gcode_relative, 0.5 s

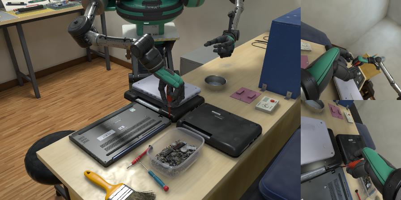R 580 6 94, 7 -9 -99, 18 98 -8, 9, tips 15 33 124, 24 57 125, 6 56 124, -10 43 56, -22 42 51. L 362 211 207, 37 -93 -2, -93 -36 -3, 42, tips 15 -18 124, 23 -75 126, 6 -75 125, -10 -40 66, -21 -39 60. Base. Camera 1373 -137 584, -85 8 -51, 11 99 -2

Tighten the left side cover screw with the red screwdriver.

T1 G91 G1 X-0.1 Y-0.1 Z-1.2 A0.0 B-0.1 C-3.8 S0.6
T2 G91 G1 X0.0 Y0.0 Z0.0 A0.0 B0.0 C0.0 S42.0
